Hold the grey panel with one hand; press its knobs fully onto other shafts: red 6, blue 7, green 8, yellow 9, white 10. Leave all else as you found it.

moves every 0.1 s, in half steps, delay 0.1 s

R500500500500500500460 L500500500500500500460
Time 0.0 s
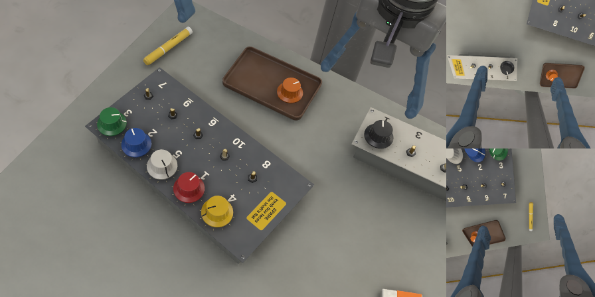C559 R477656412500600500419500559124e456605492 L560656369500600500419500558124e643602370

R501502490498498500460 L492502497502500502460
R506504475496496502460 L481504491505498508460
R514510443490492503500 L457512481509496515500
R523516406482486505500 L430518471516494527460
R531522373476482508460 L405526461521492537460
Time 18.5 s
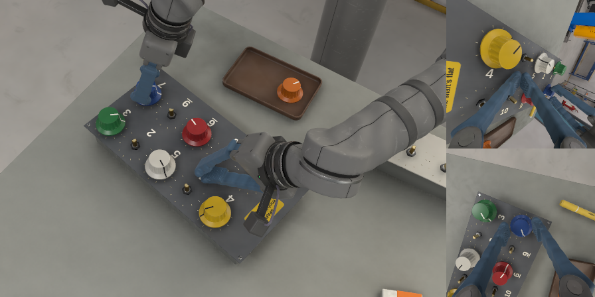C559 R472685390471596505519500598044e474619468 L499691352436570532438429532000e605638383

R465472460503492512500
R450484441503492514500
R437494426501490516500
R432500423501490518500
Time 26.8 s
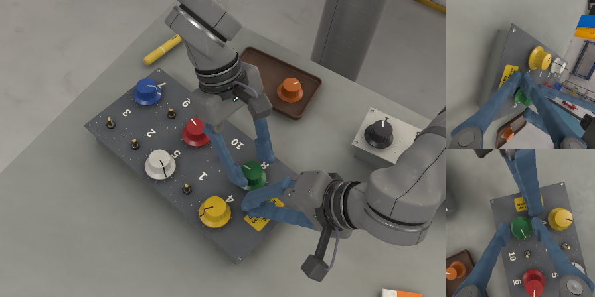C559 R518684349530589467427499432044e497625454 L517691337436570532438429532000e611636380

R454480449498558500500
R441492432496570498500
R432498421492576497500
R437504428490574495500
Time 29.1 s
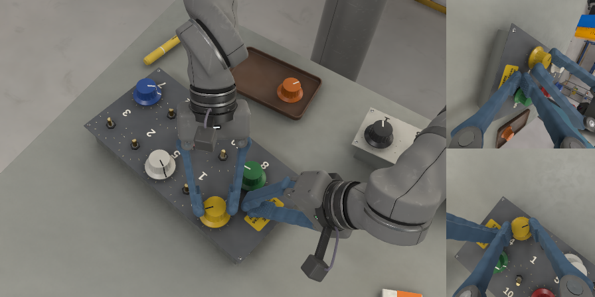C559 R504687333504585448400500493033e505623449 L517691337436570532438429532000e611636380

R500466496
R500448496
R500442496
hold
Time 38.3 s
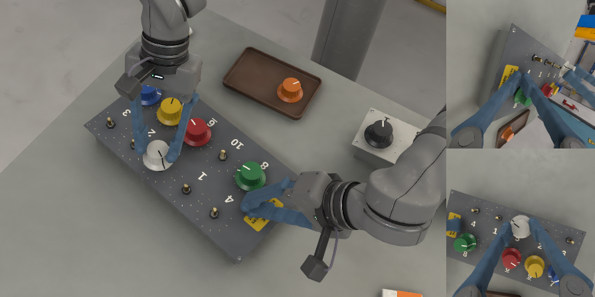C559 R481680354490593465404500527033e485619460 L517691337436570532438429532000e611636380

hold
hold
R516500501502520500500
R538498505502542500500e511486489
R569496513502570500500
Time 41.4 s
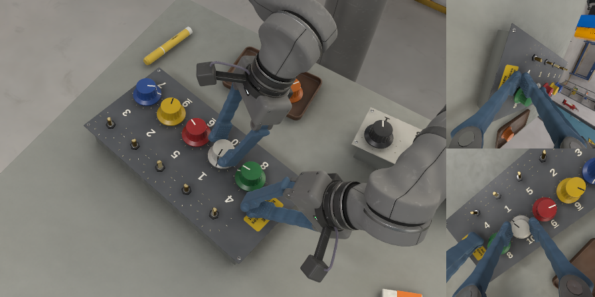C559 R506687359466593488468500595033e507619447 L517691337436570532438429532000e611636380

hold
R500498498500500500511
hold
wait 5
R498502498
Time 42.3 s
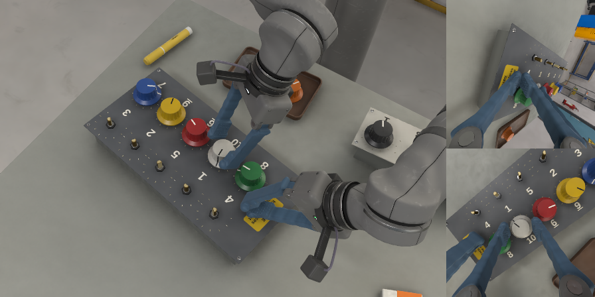C559 R506687359466593488468500595044e507619447 L517691337436570532438429532000e611636380

R498500498 L502530502
R498484498 L502512502500500498500
R498466498502500500516e494474498 L502490500500500500500
R496440502 L508460495
R490418507 L516426493500500502540
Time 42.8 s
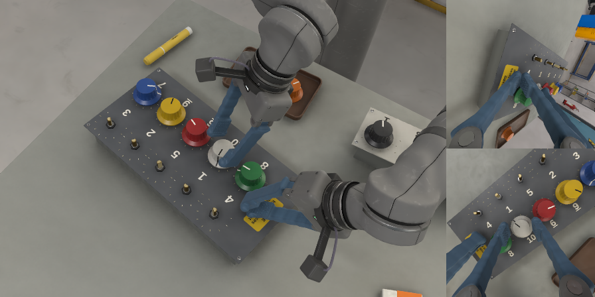C559 R506684359466593488468500595044e507617447 L517691337437570532437429532000e611636380

R477394518 L533388484
R464382527 L548374476e558450470
R454384533 L556372472
R452400534 L554388474
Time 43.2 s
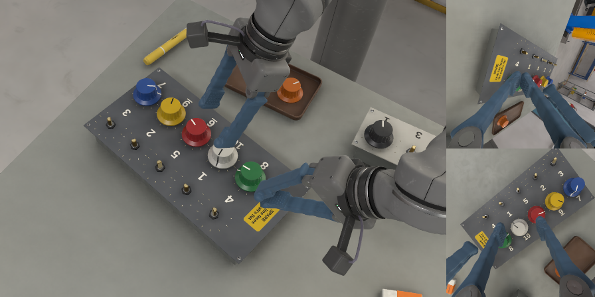C559 R503668362466593488467500595060e501610449 L522675334436570532438429532005e618632377

R464432527 L539424481
L521458490
R490486507
hold
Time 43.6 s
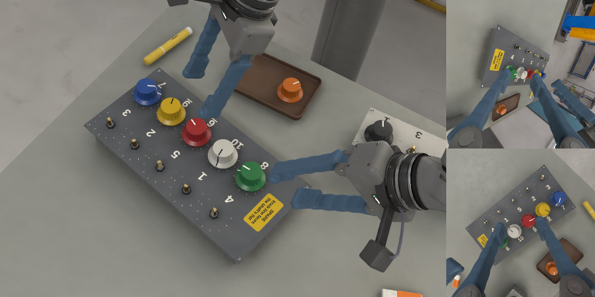C559 R497657366466593488467500595060e493603452 L528663331436570532438429532040e624625374

hold
R500500500
L500500500
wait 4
R502498502
hold
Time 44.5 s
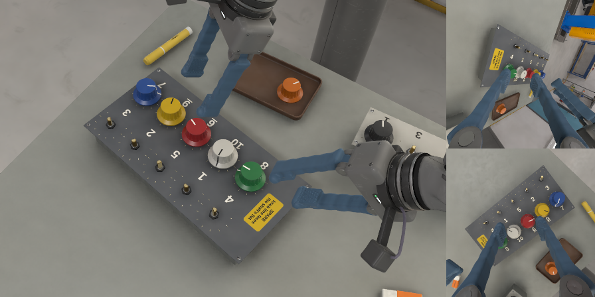C559 R497657366466593489468500595060e493603452 L528662331436570532438428532040e624625373

hold
hold
hold
hold
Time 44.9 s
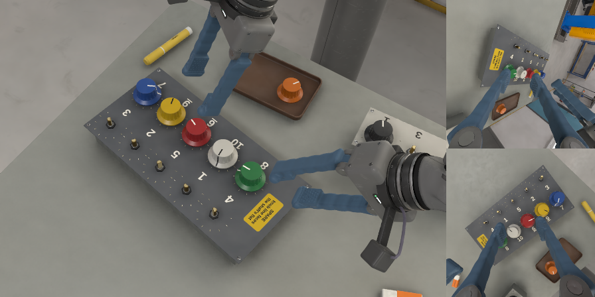C559 R497657366466593489468500595060e493603452 L528662331436570532438428532040e624625373

hold
hold
hold
hold
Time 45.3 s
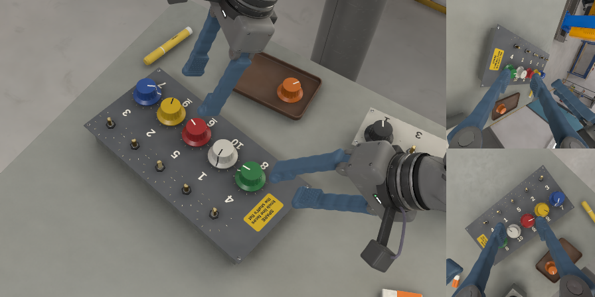C559 R497657366466593489468500595060e493603452 L528662331436570532438428532040e624625373

hold
hold
hold
hold
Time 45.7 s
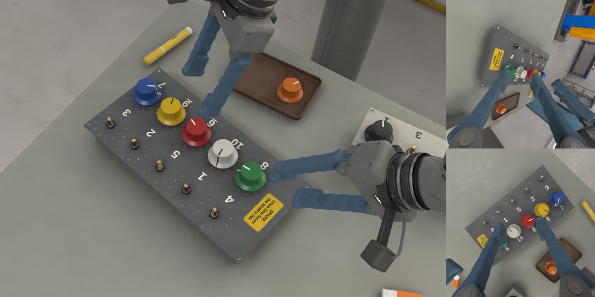C559 R497657366466593489468500595060e493603452 L528662331436570532438428532040e624625373

done
